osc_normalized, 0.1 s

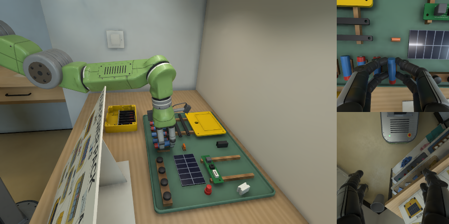R 378 -91 962, 0 0 -100, 0 100 0, 126, tips 18 -74 147, 18 74 147, -18 74 147, -18 -74 147. L 557 477 836, 9 8 -99, 68 -73 0, 13, tips 19 11 148, 18 -18 147, -18 -16 146, -18 13 145. Base. Camera 815 51 1237, -45 75 -49, 84 54 5

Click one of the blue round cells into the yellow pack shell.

[0.000, 0.000, 0.000, 0.000, 0.000, 0.000, -1.00, 0.000, 0.000, 0.000, 0.000, 0.000, 0.000, 0.000, 0.000, 0.000, 0.000, 0.000, 0.000, -0.019, 0.006, 0.062, -0.007, -0.014, 0.057, 1.00, 0.000, 0.000, 0.000, 0.000, 0.000, 0.000, 0.000, 0.000, 0.000, 0.000, 0.000, 0.000, 0.000, 0.000, 0.000]
